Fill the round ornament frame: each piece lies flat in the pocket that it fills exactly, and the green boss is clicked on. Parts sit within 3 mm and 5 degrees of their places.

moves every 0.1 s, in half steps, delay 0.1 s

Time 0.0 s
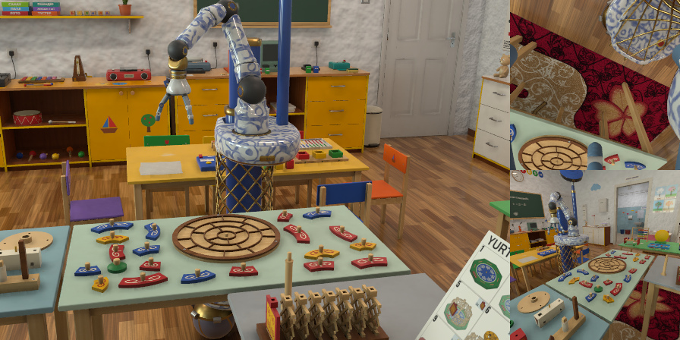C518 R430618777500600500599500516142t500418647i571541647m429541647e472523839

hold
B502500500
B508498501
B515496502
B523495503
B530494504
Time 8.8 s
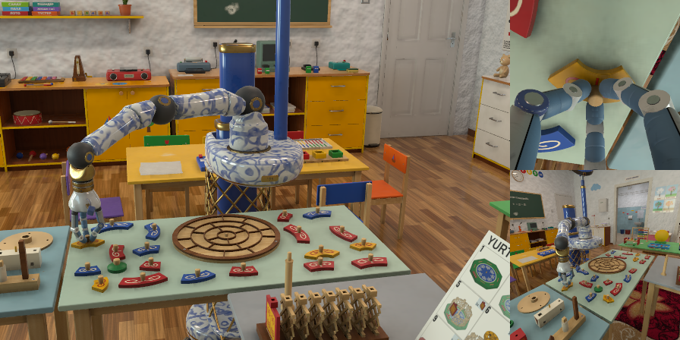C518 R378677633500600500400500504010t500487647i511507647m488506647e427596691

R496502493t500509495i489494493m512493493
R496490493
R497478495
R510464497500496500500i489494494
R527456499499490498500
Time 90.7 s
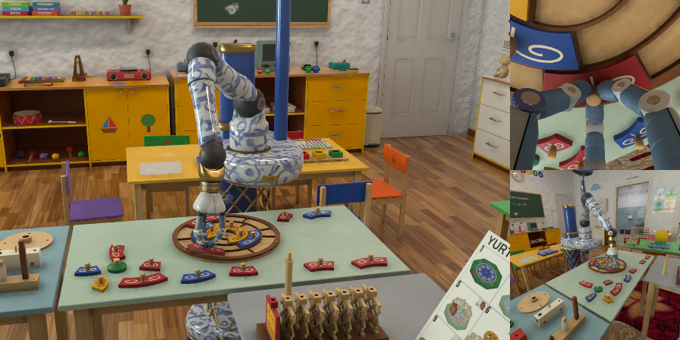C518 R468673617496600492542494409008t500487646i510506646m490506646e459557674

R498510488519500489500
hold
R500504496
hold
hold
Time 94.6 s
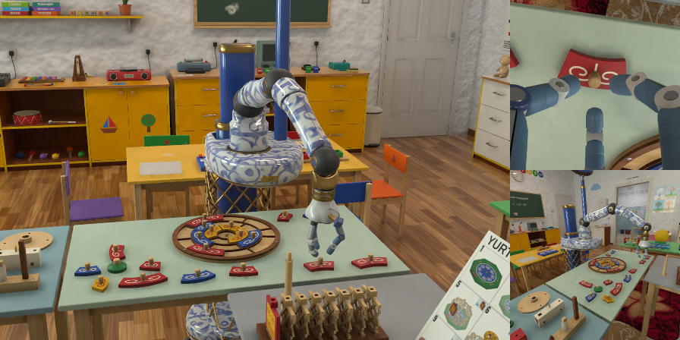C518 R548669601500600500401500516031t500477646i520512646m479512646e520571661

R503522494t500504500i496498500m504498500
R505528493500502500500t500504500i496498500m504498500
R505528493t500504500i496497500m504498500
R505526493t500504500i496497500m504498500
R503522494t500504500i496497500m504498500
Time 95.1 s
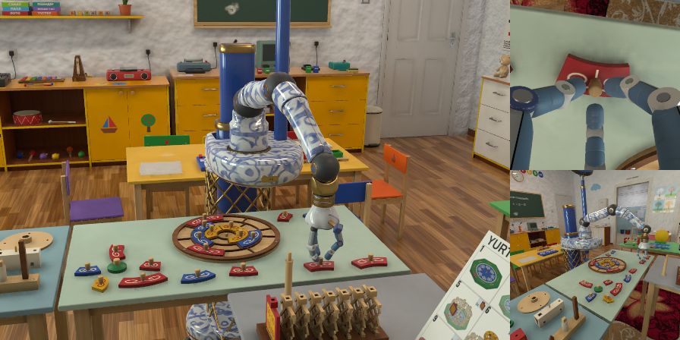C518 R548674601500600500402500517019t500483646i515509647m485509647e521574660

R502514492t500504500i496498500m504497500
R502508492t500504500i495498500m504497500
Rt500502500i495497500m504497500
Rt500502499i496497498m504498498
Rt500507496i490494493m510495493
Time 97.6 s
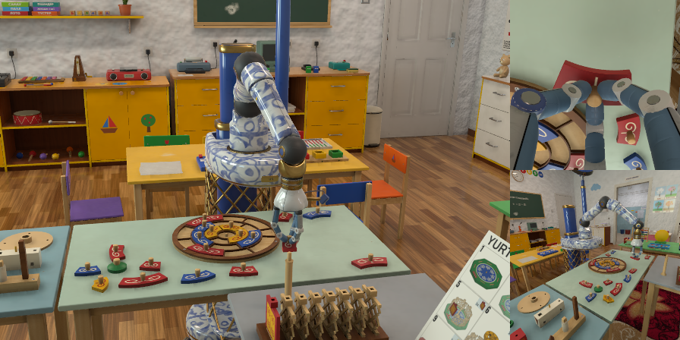C518 R523663608500600499469499405008t500487646i510506646m489506646e495558663

R442504512502400499500
R440504511502398499500
R440502511502398499500
R441502510502400499500
R441502510500400500500
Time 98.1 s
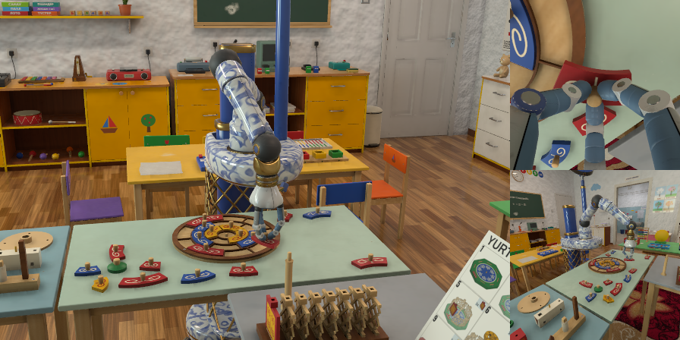C518 R505663612500600500565500424008t500487646i510506646m489506646e477557666

R441502510497400499500e424468548
R444502511493402499500e422468553
R450506510488418500500e431462557
R460510506484434500500e442460556
R474522503483456498500
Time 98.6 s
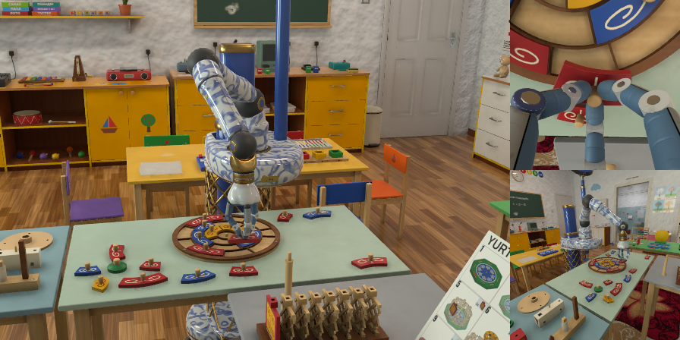C518 R492664616503599490599496490008t500487646i510506646m489506646e461557673

R487532501483478498500
R495532498486492496500
R499526498491498496500
R500516496
hold
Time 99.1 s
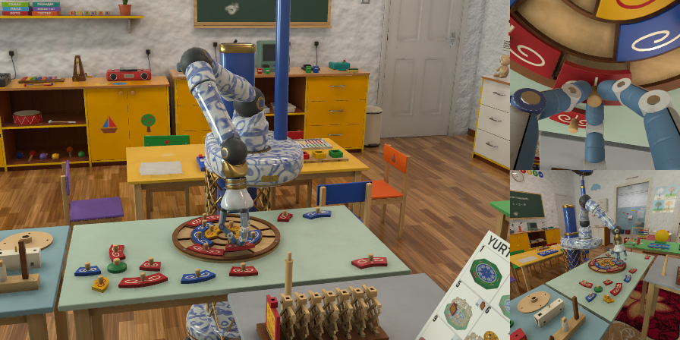C518 R491670616506598482600493497008t500487646i510506646m489506646e458557675

R500502496498500501500
hold
hold
R501506493503500501500
R500510491503502501500
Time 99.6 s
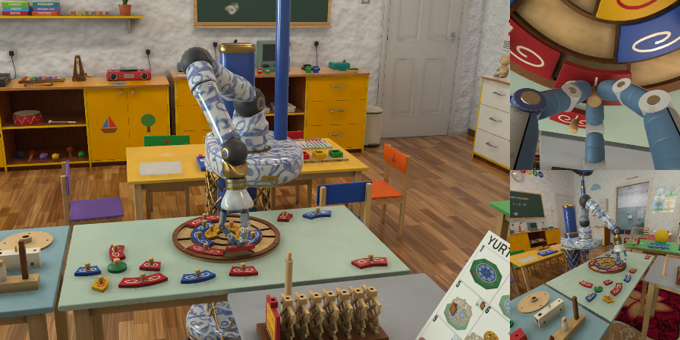C518 R491671616505598482600494497008t500487646i510506646m489506646e458557674

R500512491
R499512494
R499510498
R499508498
R498506497506500503500
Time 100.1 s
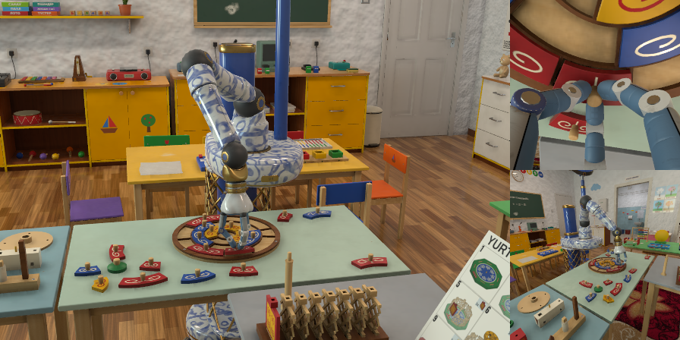C518 R491673616505598482600494496008t500487646i510506646m489506646e458558673

R499508494515500506500
R502510487523500508500
R505510484528500509500
R505508488520500507500
hold
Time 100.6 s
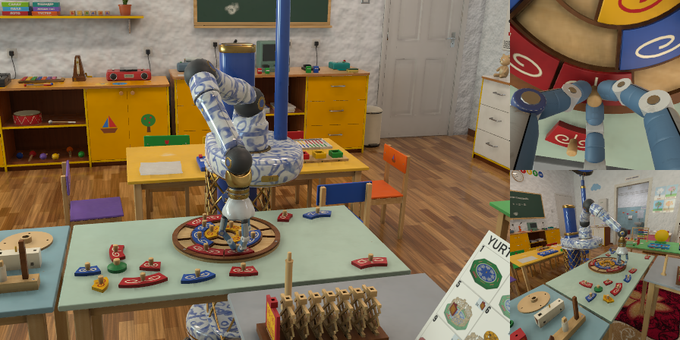C518 R491675615499600501600501495008t500487646i510505646m489506646e462566668

hold
R502504495
Rt500509496i488493493m511493494
Rt500503499i496498498m504498498
R500506496t500499500i501500500m499500500
Ri501501500m499501500
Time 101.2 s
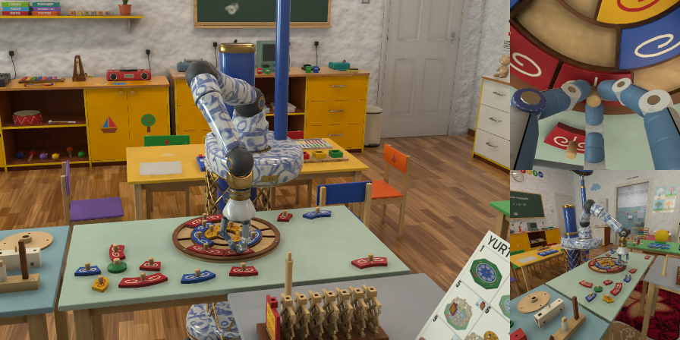C518 R491675616499600501600502495011t500486646i511506646m488506646e462566667

Rt500498500i501501500m499501500
Rt500498500i502501500m499501500
Rt500497500i502501500m498501500
Rt500499500i502501500
Rm498502500
hold
R501504493
Rm499500500
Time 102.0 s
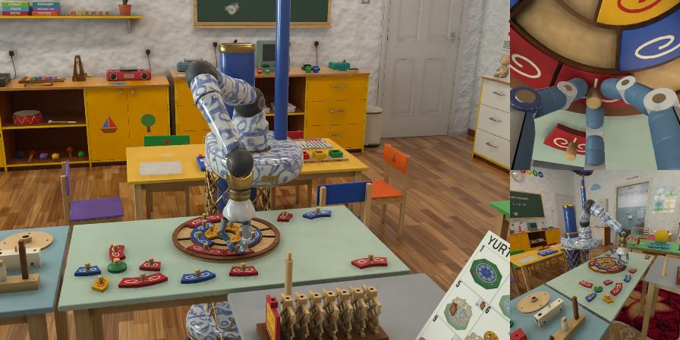C518 R491675615499600501600501495017t500483646i514507646m485508646e462566667

Rm500499500
hold
Ri500501500
R499494494t500495500i506504500m496503500
R499478494t500493500i509506500m494504500
R504466495499500498500i507504500
R512462493i503502500
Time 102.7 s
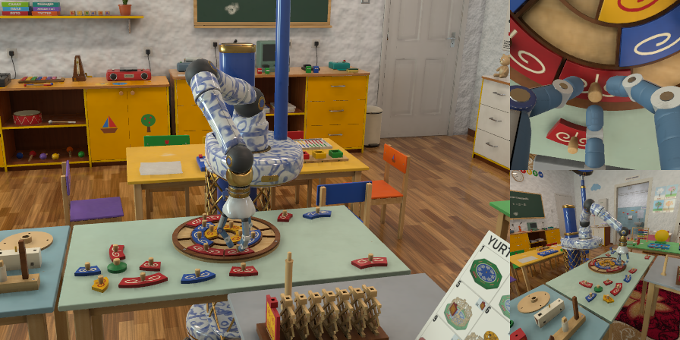C518 R491670615499600500600501495030t500477646i521512646m481511646e462563669

R532472491499502498500
R556488489499504498500e512464514
R584498487502506499500e529474502
R611502486502508499500e549476493
R624502483500508500500e561476491
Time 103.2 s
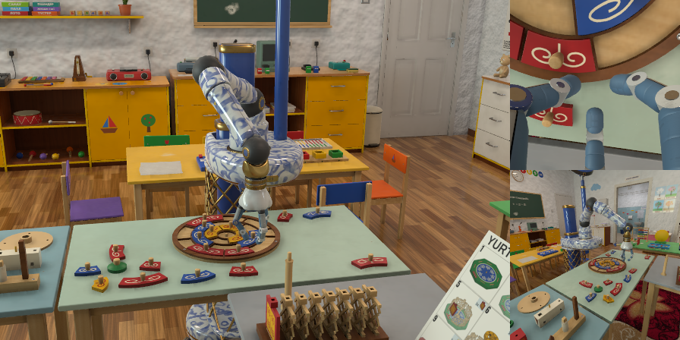C518 R509666614500600501600500491032t500476646i521512646m479512646e471563665

R628504483500508500500e568480490
R628504483499508498500e569484491
R630502482499508498500e570486495
R631502484499510498500e574490497
R633502483498510501500e578494500
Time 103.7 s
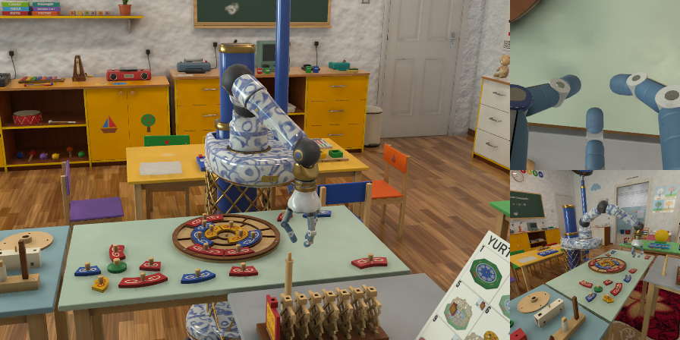C518 R547666611500600501598500482032t500476646i521512646m479512646e495569658

R630504482498508501500
R632504481499508498500
R628508479499508498500
R616512478497508499500
R592514480
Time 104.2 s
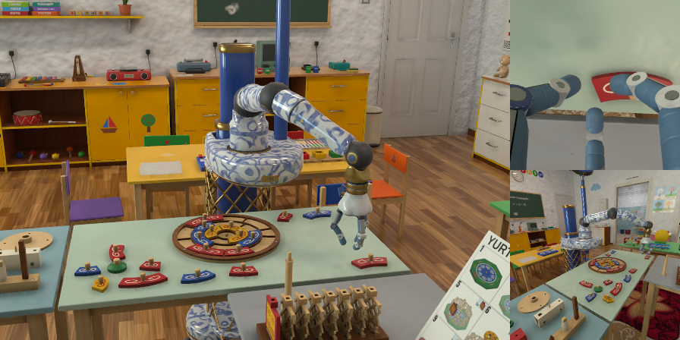C518 R576667608500600501597501475032t500476646i521512646m479512646e523584658

R564512483496504497500
R537510484
R520506486
hold
hold
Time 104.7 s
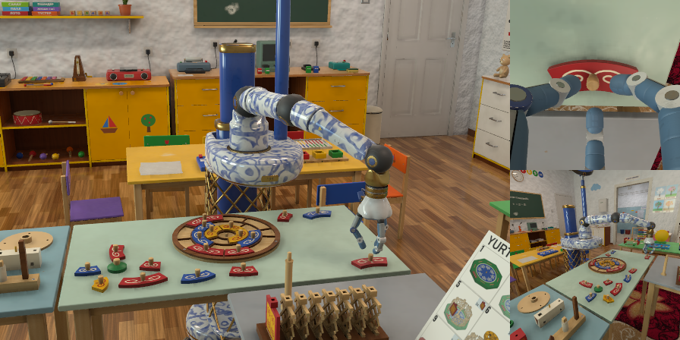C518 R584669608501600499596499473032t500476646i521512646m479512646e531589660

hold
R506510485t500504500i496498500m503498500
R505520484
R506528485t500504500i496498500m503498500
R507528487t500504500i496498500m503498500
R508526489t500504500i496498500m503498500
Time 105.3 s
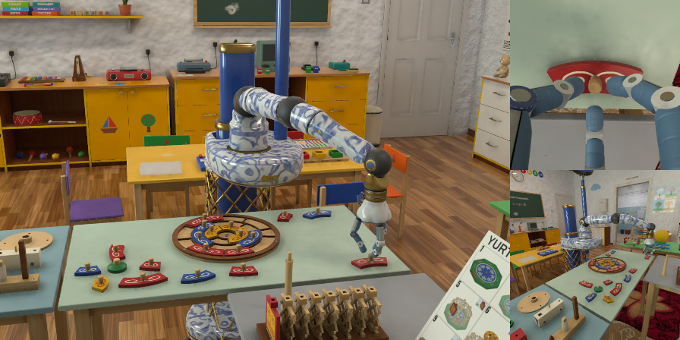C518 R583673607501600499596499473024t500481646i517510646m482510646e531592660

R509520488t500504500i496498500m503498500
R509514488500502500500t500504500i496497500m504498500
Rt500504500i496497500
Rt500504500i496497500m504498500
R508504486t500500501i499500500m504498500
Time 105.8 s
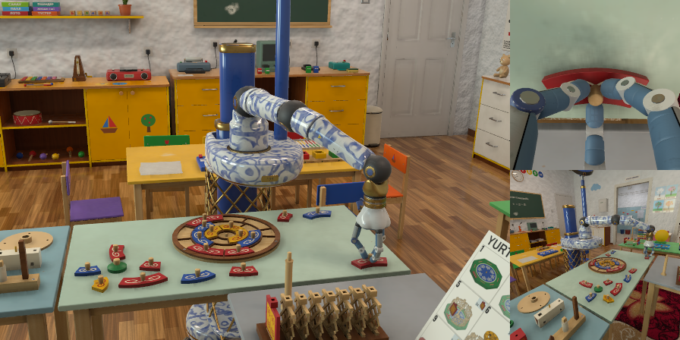C518 R583676607501600499596499472012t500487647i512507647m487507646e531594660

Rt500499500
Rt500504498i495497497m503498498
Rt500509496i488493494m508496495
Rt500510495i487492493m511494493
R509504491
R509504492
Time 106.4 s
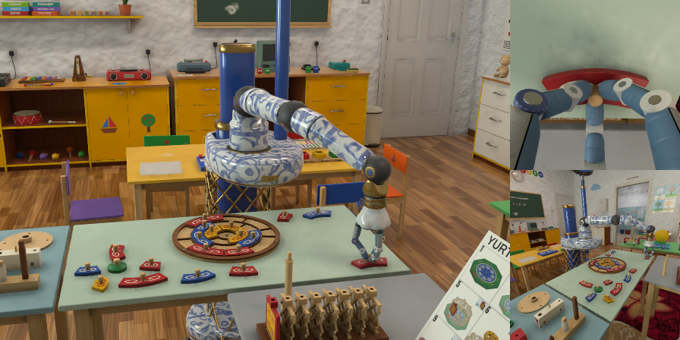C518 R583676607501600499596499472009t500488646i511506646m489506646e531594660

hold
R509504488
hold
hold
R509490488
R506476490
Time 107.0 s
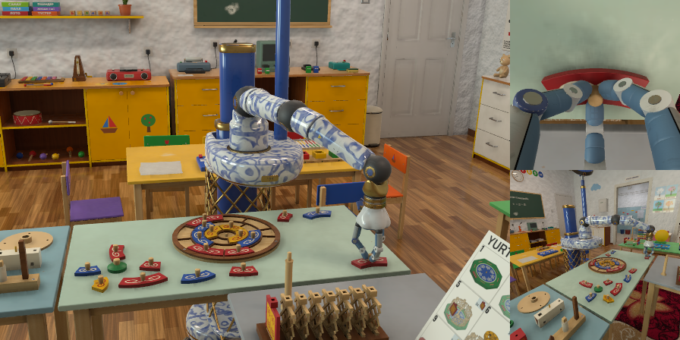C518 R584675607501600499596499472009t500488646i511506646m489506646e531593660

R496460497501502502500e457416492
R483450507503508501500
R462454526503516501500
R438466544503524501500t500510495i486493492m512494493
R419482559503532501500t500509496i487493493m511495494
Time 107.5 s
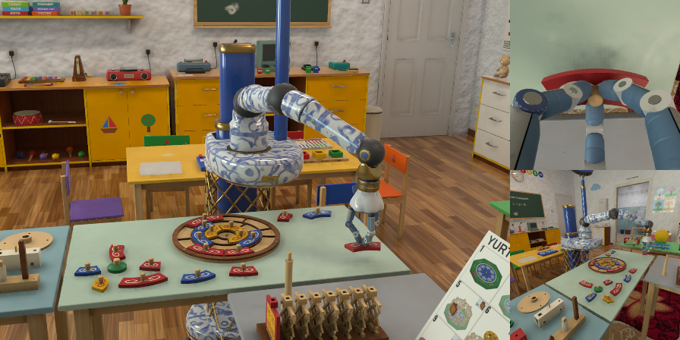C518 R573663616500600499591500459009t500488646i511507646m489506646e519575659

R408496565503534501500t500510495i485492491m512494493
R404502570503536501500t500511494i484491490m514493492
R404502570503538501500t500512494i483490490e422390549
R407502571503536501500e430400555
R404502570503536501500m515492491
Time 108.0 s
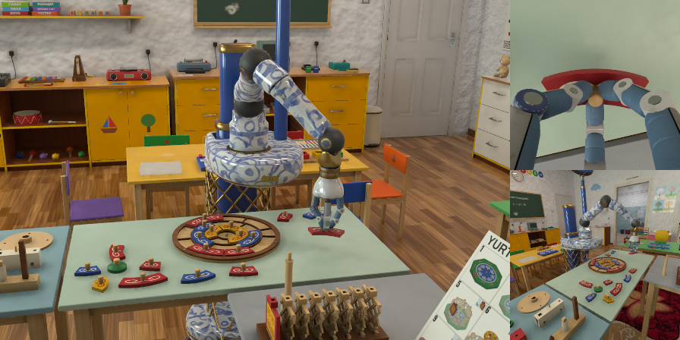C518 R549663633500600499575500434008t500489646i510507646m489506646e499553666

R406502569503536501500
R406502569503538501500
R406502569503538501500
R407502571503536501500
R407502571505536497500
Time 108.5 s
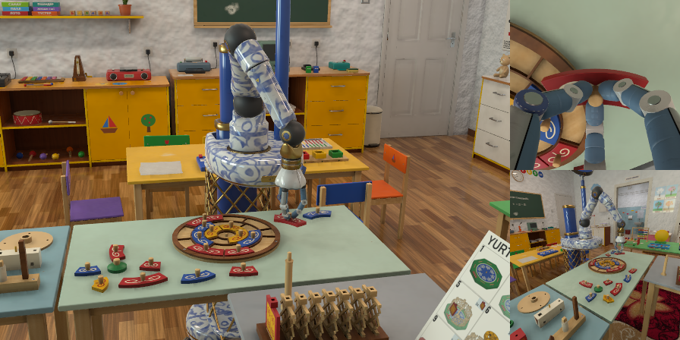C518 R521663655500600500546500411008t500488646i510507646m489506646e489537679

R409502567509536495500t500511495i485491491m513494493
R421504556511530491500t500512494i483491490m515493492
R440508541513522490500i483491489
R461520524515516489500t500510495i485492491m512494493e434496530
R481532511514508488500t500508496i488493493m510495495
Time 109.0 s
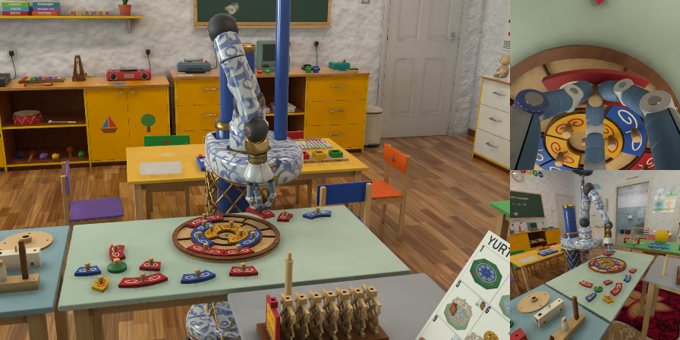C518 R505665668508599508526506404008t500489646i510507646m489506646e474534687

R491532500510502490500
R498526497508500493500
R501516497
hold
hold
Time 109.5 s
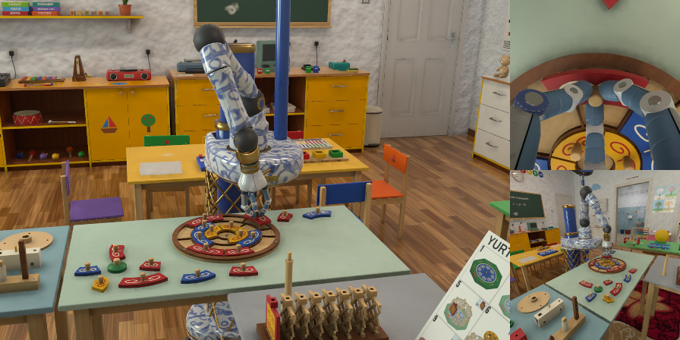C518 R504670668514598514525510404009t500488646i510507647m489506646e467540683

hold
hold
R502502495
R501502493
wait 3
R501512497499498498500
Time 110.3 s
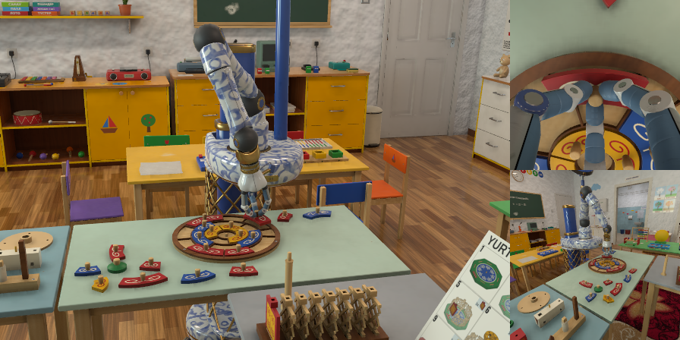C518 R504669668514598514525510404009t500488646i510507647m489506646e467540683

R499520498
R497518495497498499500
R496512493t499508496m511496494
R498508497494500506500
R501508497490500510500
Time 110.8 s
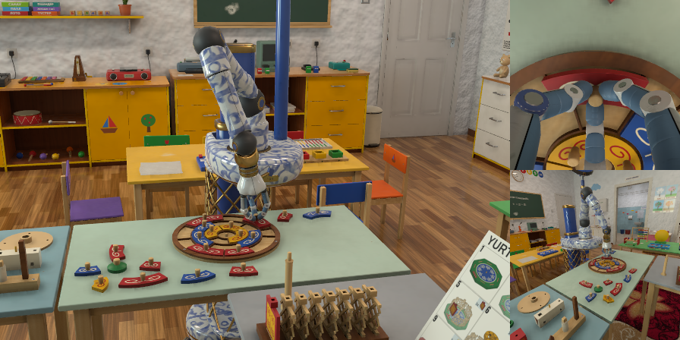C518 R503673668513598511527507404009t500489646i511507647m489507646e469541681

R504510500485500518500
R504510503480500522500
R503504498484500516500t499508496i486492492
R502500495492500507500t499510495i484491490m512494493
Rt499510495m513494493
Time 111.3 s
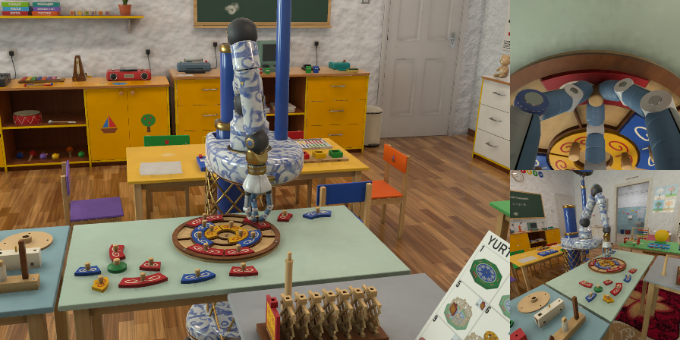C518 R504674668501600498526498403009t500489646i511507646m489507646e493535680

Rt499510495i484491490
Rt499511494i483490489m514493492
Rt500505498i492495496m507497497
R499502494t500499500i500500501m500501500
Ri501501500m499501500
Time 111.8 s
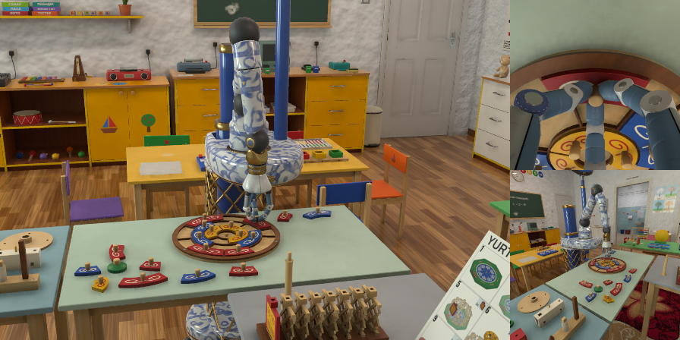C518 R504674668501600498526498403010t500488647i511507647m489507646e494535680

Rt500499500i501501500m499501500
Rt500498500i501501499m498501500
Rt500497499i502502499m497502499
Rt500497499i503502499
Rm499501500
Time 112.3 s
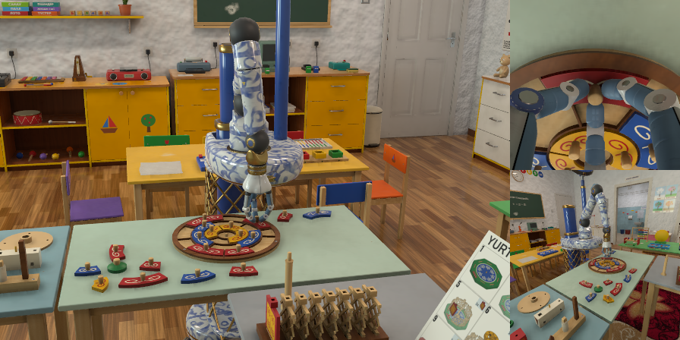C518 R504674668500600498526498403017t500484646i514509646m486509645e494535680

Rt500498500i502500500m499500501
R498500497t500499501m499500501
hold
hold
hold
R501480497t500496500i503502501m497502501e480464546
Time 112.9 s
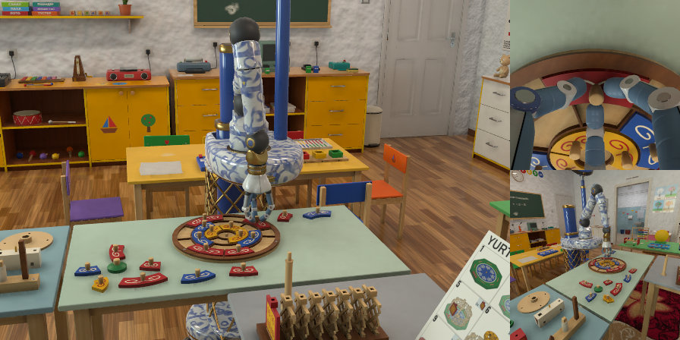C518 R504674668500600498526498404020t500482647i516509646m485509646e494535680

R501456497t500494500i505503501m494503501e458450567
R496448497m495503500e461446577
R500456496e472452573
R500476496e487464555
R500494496502500499500e499474539
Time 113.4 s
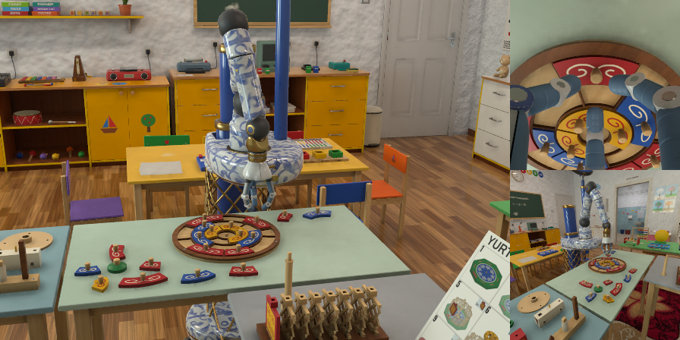C518 R504663669500600498526498404032t500476647i520512647m479512646e485528690

Re504478532
R503504496
hold
hold
B500496500
B500489500
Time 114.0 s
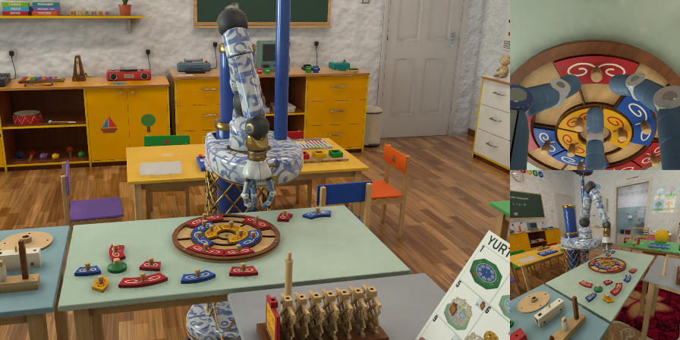C518 R503663669500600499526499404032t500476647i521512647m479512646e484528690

B500480500
B499472499
B499465499
B499459500
B499454500
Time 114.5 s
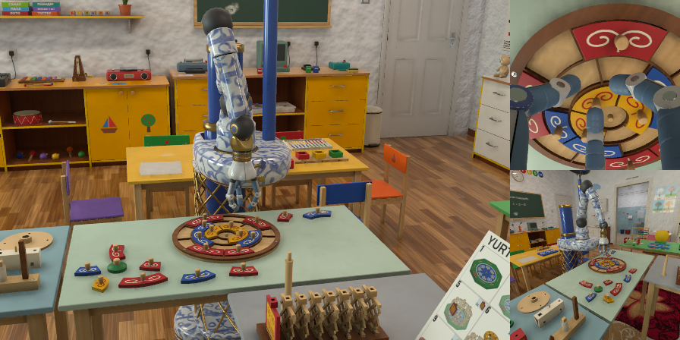C518 R485663665500600499526499403032t500476647i521512647m479512646e468528687

B499450500
B499447499
B500447499
B500446500
B499448500
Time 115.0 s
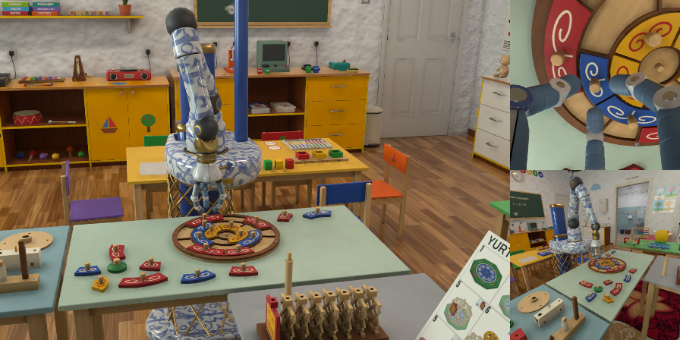C518 R460663660500600499526499403032t500476647i521512647m479512646e441528682

B499451500
B499454500
B500458500
B500466499
B500472500
